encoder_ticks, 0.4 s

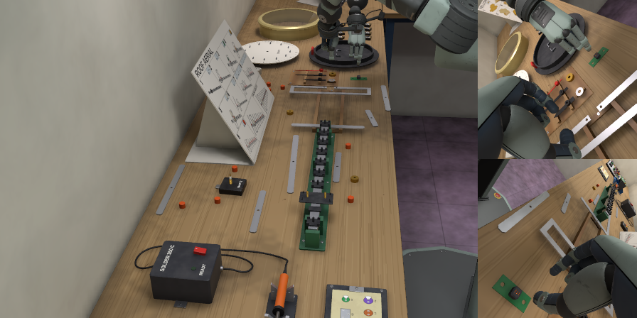R joints 109 20 -29 78 -67 -41 -97, 429 -323 871, 0 0 -100, -28 96 0, 14, tips 12 21 104, 13 58 105, 5 37 63, -9 34 56. L joints 117 -7 45 89 9 -8 -54, 466 -143 942, -1 1 -100, -32 95 1, 14, tips 14 -21 91, 14 -58 92, 5 -37 62, -9 -33 56. Torso joints 765. Base. Camera -69 1566 1638, 39 -77 -51, -90 -43 -5
3284,2278,1713,2937,1281,1580,943,14,12,21,104,13,58,105,5,37,63,-9,34,56,3375,1964,2559,3057,2149,1960,1439,14,14,-21,91,14,-58,92,5,-37,62,-9,-33,56,765,0,0,2048

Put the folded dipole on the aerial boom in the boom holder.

3243,2291,1729,2906,1290,1592,935,15,12,20,104,12,59,105,4,37,63,-9,33,55,3238,1910,2495,2963,2094,1994,1371,14,14,-21,91,14,-58,92,6,-37,62,-9,-33,56,765,0,0,2048
